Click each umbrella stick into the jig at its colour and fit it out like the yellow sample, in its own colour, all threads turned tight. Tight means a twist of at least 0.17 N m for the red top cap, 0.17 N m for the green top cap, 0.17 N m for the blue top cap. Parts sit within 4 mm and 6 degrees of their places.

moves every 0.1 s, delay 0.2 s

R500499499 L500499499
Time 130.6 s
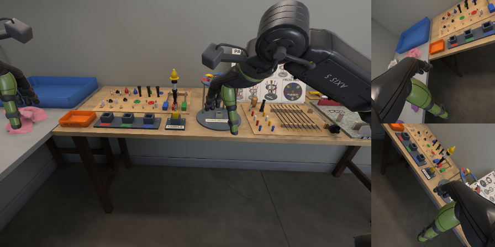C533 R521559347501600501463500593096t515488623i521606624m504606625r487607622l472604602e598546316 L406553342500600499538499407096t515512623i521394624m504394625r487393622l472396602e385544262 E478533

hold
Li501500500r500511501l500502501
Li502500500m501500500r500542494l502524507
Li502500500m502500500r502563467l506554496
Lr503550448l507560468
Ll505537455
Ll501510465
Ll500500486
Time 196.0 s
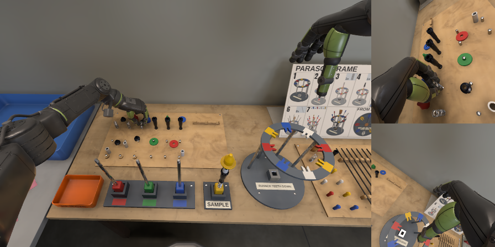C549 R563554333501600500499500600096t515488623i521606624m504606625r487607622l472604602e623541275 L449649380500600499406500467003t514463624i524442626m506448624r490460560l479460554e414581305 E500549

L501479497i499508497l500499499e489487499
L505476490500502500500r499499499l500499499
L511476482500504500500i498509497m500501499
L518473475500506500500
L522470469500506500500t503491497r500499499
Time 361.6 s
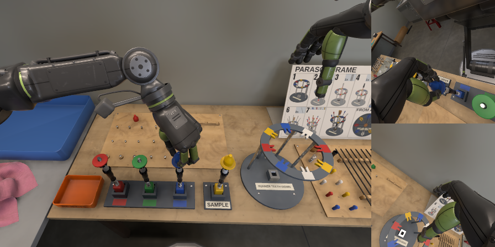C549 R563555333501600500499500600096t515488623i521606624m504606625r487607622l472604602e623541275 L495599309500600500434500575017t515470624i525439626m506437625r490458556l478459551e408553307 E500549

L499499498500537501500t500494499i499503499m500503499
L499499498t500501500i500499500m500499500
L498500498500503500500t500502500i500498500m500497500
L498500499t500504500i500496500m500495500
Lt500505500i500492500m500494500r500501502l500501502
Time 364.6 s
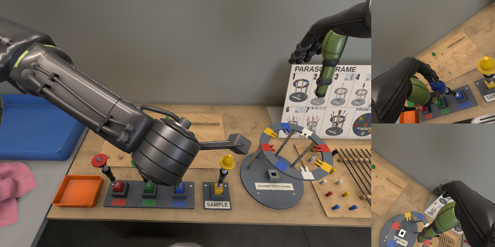C549 R563555333501600500499500600096t515488623i521606624m504606625r487607622l472604602e622541275 L495598308500600501512501401021t515472625i524436626m506435626r490460566l479461560e429529310 E500549

L498500499500507500500t501491497i499504498m500503498r500500499l500499498
L499500499500519501500t501485495i499506497m500505497r500500497l501500497
L499500499499536501500t501484495i499507498l501499497e460504491
L498500499499548500500m500506498r500500497l501499497
L497500499500552499500t501486496i498508498r500500497e439514479
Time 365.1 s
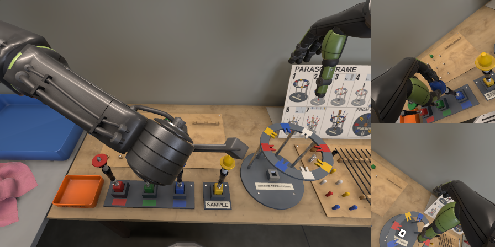C549 R563555333501600500499500600096t515488623i521606624m504606625r487607622l472604602e622541275 L495598308499600500495500400018t516470624i524438625m507437625r490460564l479461558e427529310 E500549

L497500499500550499500r500500497l500500498e449509476
L498500499500544500500r500500497l500500498e464502479
L499501500500541500500
L499501500499538500500r500499497l500499498
L499500500499536499500
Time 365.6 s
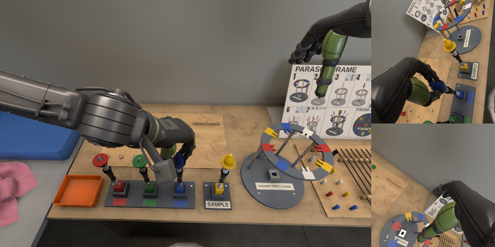C549 R563555333501600500499500600096t515488623i521606624m504606625r487607622l472604602e623541275 L494598308499600500420499440017t516470624i524438626m507437625r490460560l479460554e402533300 E500549

L500500500500535499500
L500500500500537499500t500486496r499499499l500499498e499531508
L500500499499540500500e504546514
L500500499499543500500
L500500498499547500500r500499499
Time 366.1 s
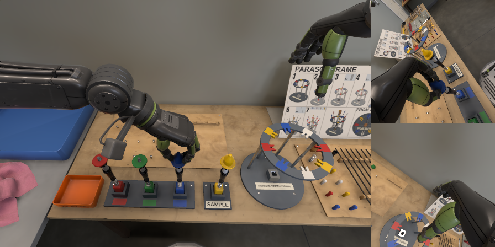C549 R563555333501600500499500600096t515488623i521606624m504606625r487607622l472604602e623541275 L494598309500600500400500504017t516470624i524438626m507437625r490459557l478458551e397540298 E500549

L500500498500551500500
L501499498499553501500
L501499498499553501500e547506521
L500500497500553500500e545498517
L499499497500546500500t500491498i499505499m500504499r500499500
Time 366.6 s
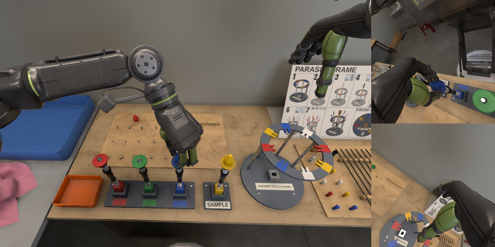C549 R563555333501600500499500600096t515488623i521606624m504606625r487607622l472604602e623541275 L495599308499600500441500581017t516470624i524438626m507437625r490458556l478458551e411554308 E500549

L499499498500526501500t500498500i500501500m500501500r500499500
Lt500501500i500498500m500498500r500501500e508498502
Lt500503500i500496500m500496500r500501500
Lt500505500i500493500m500495500r500501501l500500501
Lt499505500m500495500r500501504l500502504
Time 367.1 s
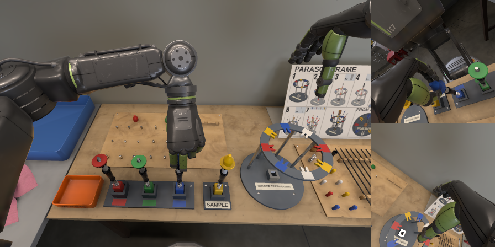C549 R563555333501600500499500600096t515488623i521606624m504606625r487607622l472604602e622541275 L494599308500600500489500599021t516472625i524436626m507435625r490458556l478458551e425553314 E500549

Lt499502500i500497499m500498500l500501503
L500499499500493500500r500501507l501502505
L501499499500471500500l500500503e476497493
L500499499500450500500r500500504l500500503
L499498499500441500500r500500502l500500502
